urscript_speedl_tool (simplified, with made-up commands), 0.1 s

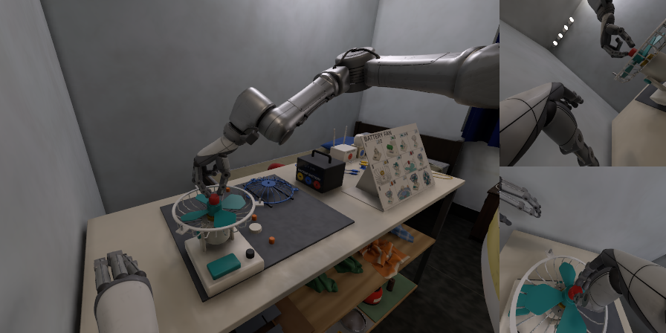R -97 291 521, 2 100 1, -100 2 -1, 14, tips 16 36 135, 25 65 136, 6 67 136, -11 44 72. L -215 350 263, -60 59 55, 24 78 -58, 104, tips 9 10 133, 25 -112 135, 7 -113 135, -11 -113 131. Base. Camera 507, 0 39 92, 100 1 0

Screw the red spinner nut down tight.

right: speedl(in_tool([0.006, 0.003, 0.003, 0.01, 0.00, -1.29]), a=5)
right: rq_move(223)
right: set_thumb([0.000, 0.000, 0.000])
right: set_index([0.000, 0.000, 0.000])
right: set_middle([0.000, 0.000, 0.000])
right: set_ring([0.000, 0.000, 0.000])
left: speedl(in_tool([0.000, 0.000, 0.000, 0.00, 0.00, 0.00]), a=5)
left: rq_move(0)
left: set_thumb([0.000, 0.000, 0.000])
left: set_index([0.000, 0.000, 0.000])
left: set_middle([0.000, 0.000, 0.000])
left: set_ring([0.000, 0.000, 0.000])
set_base([0.000, 0.000, 0.00])
